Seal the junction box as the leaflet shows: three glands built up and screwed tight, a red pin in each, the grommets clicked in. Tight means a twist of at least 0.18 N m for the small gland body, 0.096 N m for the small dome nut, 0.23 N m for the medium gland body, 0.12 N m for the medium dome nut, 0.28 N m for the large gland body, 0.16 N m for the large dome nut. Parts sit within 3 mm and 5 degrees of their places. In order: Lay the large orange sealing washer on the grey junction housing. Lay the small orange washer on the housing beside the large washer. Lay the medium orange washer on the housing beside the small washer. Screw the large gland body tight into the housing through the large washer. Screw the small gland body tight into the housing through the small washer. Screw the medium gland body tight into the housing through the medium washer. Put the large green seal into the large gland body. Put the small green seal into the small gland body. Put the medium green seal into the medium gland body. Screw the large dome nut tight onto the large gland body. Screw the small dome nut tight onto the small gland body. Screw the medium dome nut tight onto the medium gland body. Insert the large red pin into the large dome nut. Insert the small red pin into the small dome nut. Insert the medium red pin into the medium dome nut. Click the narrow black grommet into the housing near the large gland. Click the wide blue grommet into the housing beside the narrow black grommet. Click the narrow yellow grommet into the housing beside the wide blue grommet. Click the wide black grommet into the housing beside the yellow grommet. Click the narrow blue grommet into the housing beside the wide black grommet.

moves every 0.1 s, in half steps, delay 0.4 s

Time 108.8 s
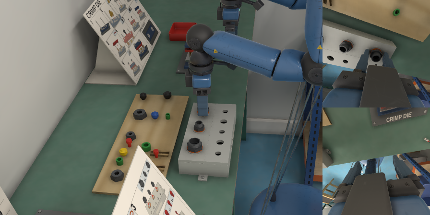C534 R542686616500600500521500598094e618652618 L512703545500600500487500599042e583653510

L500500500500386500500
L500500500500390500500
L500500500500412500500
L500498500500440500500
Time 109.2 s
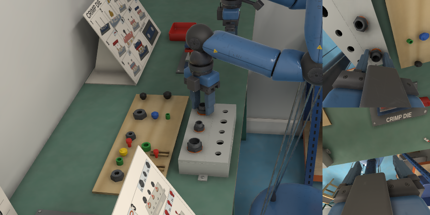C534 R542686616500600500521500598094e618652618 L512703545500600500415500553042e583653510

L500498500500470500500
hold
hold
L502500500500500500460
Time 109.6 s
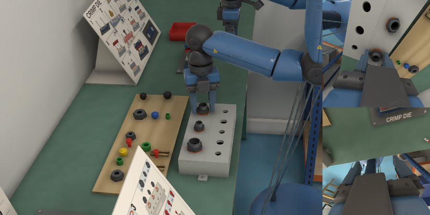C534 R542686616500600500521500598094e618652618 L512703545500600500402500482042e583653510

L502500500500500500460
L500500500500502500460
L500500500500504500500
L500500500500522500500
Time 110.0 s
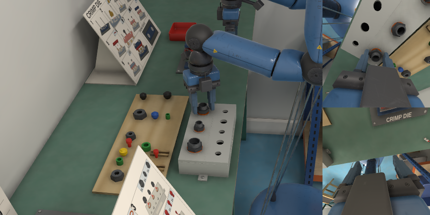C534 R542686616500600500521500598094e618652618 L512703545500600500403500474042e583653510

L500500500500546500490
L500500500500576500490
L500500500500602500490
L500500500500612500500
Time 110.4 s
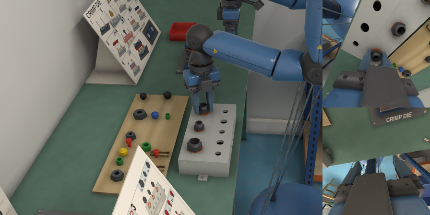C534 R542686616500600500521500598094e618652618 L512703545500600500402500482032e583653510

L500500500500612500500
L500500500500614500500
L500500500500614500500
L500500500500614500500
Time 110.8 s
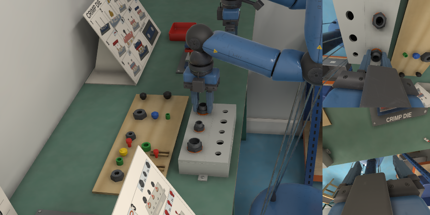C534 R542686616500600500521500598094e618652618 L512703545500600500414500550031e583653510

L500500500500614500500
L500500500500614500500
L500500500500614500500
L500500500500614500500
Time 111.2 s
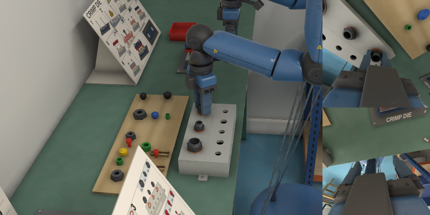C534 R542686616500600500521500598094e618652618 L512703545500600500484500599031e583653510

L500500500500614500500
L500500500500612500500
L500500500500614500500
L500500500500614500500
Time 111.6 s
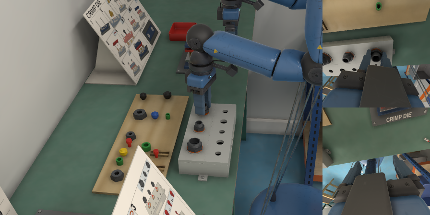C534 R542686616500600500521500598094e618652618 L512704545500600500566500575031e583653510

L500500500500614500500
L500500500500614500500
L500500500500614500500
L500500500500614500500
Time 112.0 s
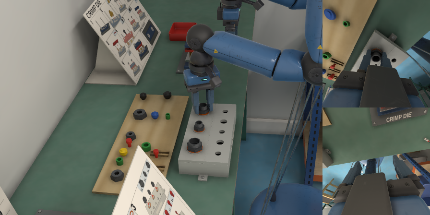C534 R542686616500600500521500598094e618652618 L512704545500600500600500498031e583653510

L500500500500614500500
L500500500500614500500
L500500500500608500500
L500500500500586500500
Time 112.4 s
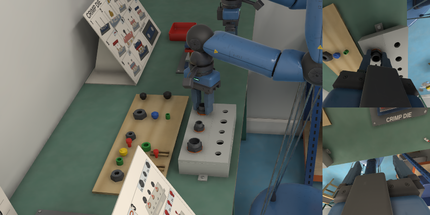C534 R542686615500600500521500598094e618652618 L512704545500600500562500421031e583653510

L500500500500560500500
L500500500500532500500
hold
hold
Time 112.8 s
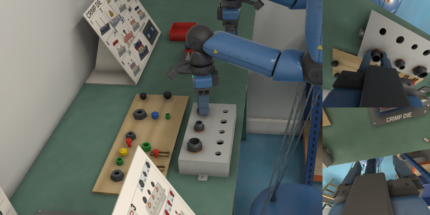C534 R542686615500600500521500598094e618652618 L512704545500600500488500401031e583653510

L500500500500500500514
L500500500500500500511
hold
L500500500500496500500
L500500500500478500500
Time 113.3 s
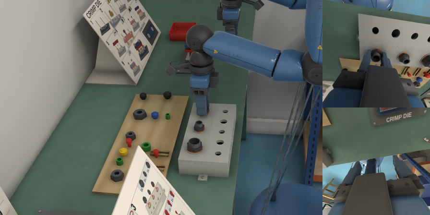C534 R542686616500600500521500598094e618652618 L512704545500600500474500403031e583653510

L500498500500454500500
L500498500500424500500
L500500500500398500500
L500500500500388500500
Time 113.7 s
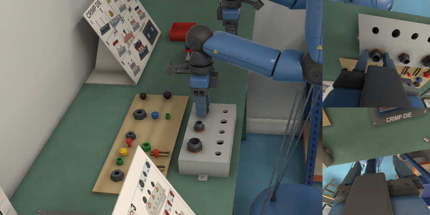C534 R542686616500600500521500598094e618652618 L512704545500600500478500403042e583653510

L500500500500386500500
L500500500500386500500
L502500500500386498500
L502500500500388498500
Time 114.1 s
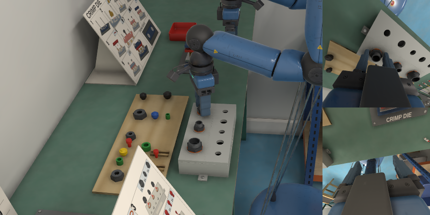C534 R542686616500600500521500598094e618652618 L512704545500600500541500409042e583653510

L500500500500388500500
L500498500500386500500
L500498500500386500500
L500500500500386500500
